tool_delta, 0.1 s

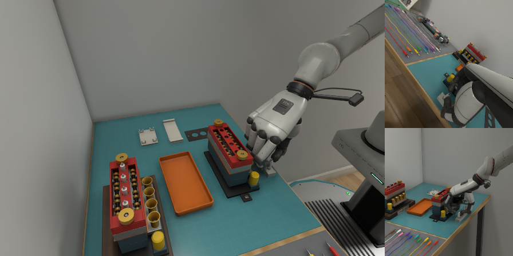R 214 428 422, -5 100 -4, -79 -6 -61, 8, tips 25 46 155, 25 88 157, 9 62 106, -14 57 94, -31 55 85. Base. Camera 462, 1 59 81, 100 -1 0

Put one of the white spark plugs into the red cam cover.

R500500500500500500495t500505500i500495500m499500500r500500500l500500500 B500500500
